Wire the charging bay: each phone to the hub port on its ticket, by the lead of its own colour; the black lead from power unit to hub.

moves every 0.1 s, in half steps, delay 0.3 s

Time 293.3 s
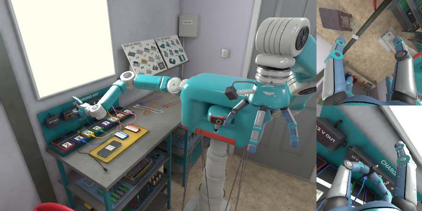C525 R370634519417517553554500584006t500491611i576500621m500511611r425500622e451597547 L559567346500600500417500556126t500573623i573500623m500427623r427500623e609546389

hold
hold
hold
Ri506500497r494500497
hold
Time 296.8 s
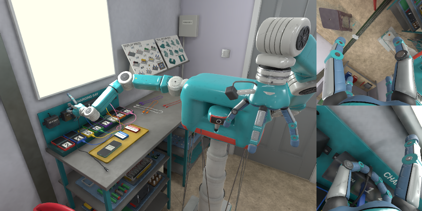C525 R356637530416506555555500584006t500491611i592500612m500511611r409500612e449595539 L559567346500600500417500556126t500573623i573500623m500427623r427500623e609545388

Rt500507495i501500500m500489493r498500499
Rt500512490i496500503m500483486r501500501
Rt500514488i495500504m500480483r504500503
R507500496499500498500i495500504r505500504
R515498490497500497500i494500504r505500504
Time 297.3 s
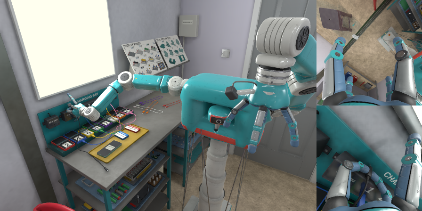C525 R356637530416506555555500584006t500491611i594500610m500510611r407500610e449595539 L559567346500600500417500556126t500573623i573500623m500427623r427500623e609546388

R524498476494498490500r506500504
R534502466488498484500i494500504r506500504
R533510461483500477500i494500503r506500503
R524520461482500473500i494500503r506500503
R510532462483500475500i495500503r506500503
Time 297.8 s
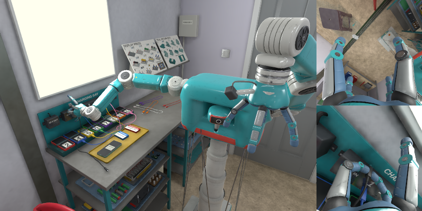C525 R360637526417513554554500584006t500491611i585500617m500511611r414500616e449594540 L559567346500600500417500556126t500573623i573500623m500427623r427500623e609546388

R500540469485500476500i495500502
R496536483490500485500
R496526495495500494500r503500502
R498512501
R501502502499500498500
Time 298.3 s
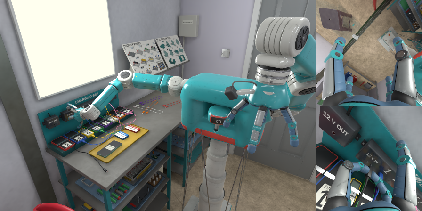C525 R364646517422539550554500584006t500491611i577500621m500511611r422500620e449593538 L559567346500600500417500556126t500573623i573500623m500427623r427500623e609545388

R501496502
hold
hold
hold
R495498504504500507500
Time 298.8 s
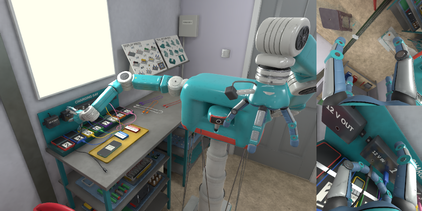C525 R363649516423541550554500584006t500491611i576500621m500511611r424500622e449595537 L559567346500600500417500556126t500573623i573500623m500427623r427500623e609545388

R488500508509500513500
R487502509509500511500
R489500509
R492498509501500502500
R494496508
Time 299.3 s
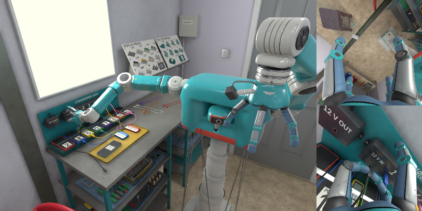C525 R361649517421534551554500584006t500491611i576500621m500511611r424500622e448596536 L559567346500600500417500556126t500573623i573500623m500427623r427500623e609545388

R495496507
R494498508
hold
hold
hold
